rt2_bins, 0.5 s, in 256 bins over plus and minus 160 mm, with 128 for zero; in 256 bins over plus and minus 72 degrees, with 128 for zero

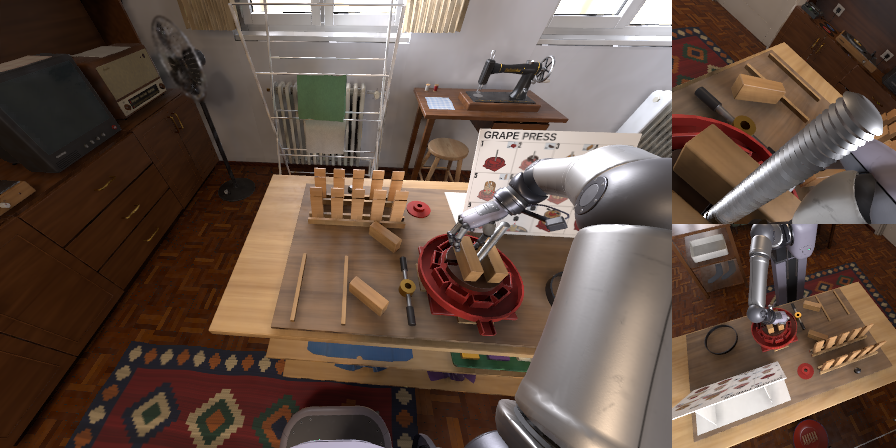R 465 -318 132, -18 -1 -98, 9 100 -2, 30, tips 12 18 104, 21 61 106, 6 61 105, -8 32 49. Base. Head -1 48. Camera 130 -3 584, 67 -1 -74, -1 -100 0

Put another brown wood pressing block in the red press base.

0 154 158 141 128 114 155 158 128 128 128 127 128 128 127 128 128 128 129 133 128 128 128 128 128
